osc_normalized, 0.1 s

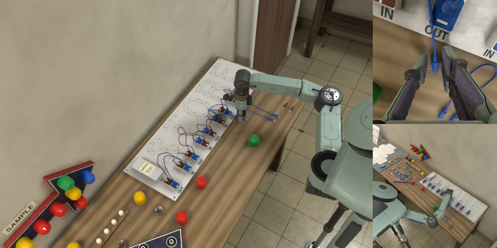R 683 -255 830, -2 -1 -100, 35 -94 0, 22. Base. Camera 250 716 2102, 39 -49 -78, -84 -54 -8

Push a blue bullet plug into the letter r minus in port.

[0.000, 0.001, -0.002, 0.000, 0.000, 0.000, 0.64, 0.000, 0.000, 0.000]
